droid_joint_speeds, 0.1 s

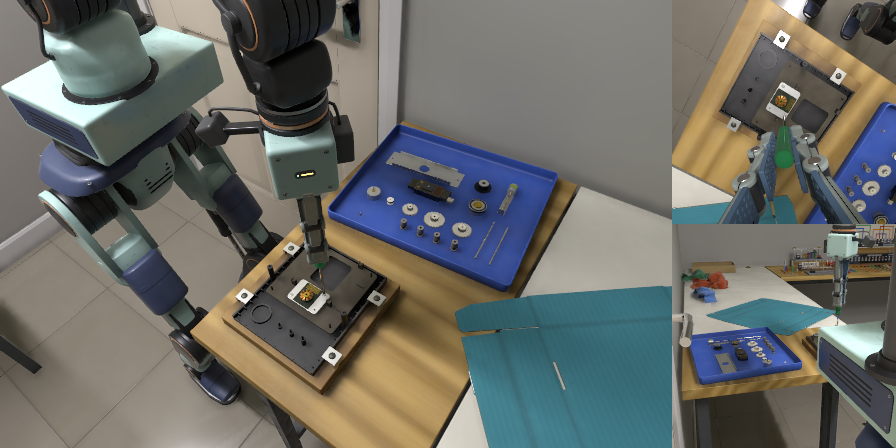R joints 1 26 -11 112 7 43 122, 472 -77 162, 1 0 -100, -68 73 0, 16. Torso joints 389. Base. Camera 701 -335 585, -39 52 -75, 84 54 -6

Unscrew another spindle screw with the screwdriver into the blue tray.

[0.56, -0.02, 0.70, 0.01, -0.45, -0.03, -1.80, 1.00, 0.003, 0.000, 0.000, 0.00]
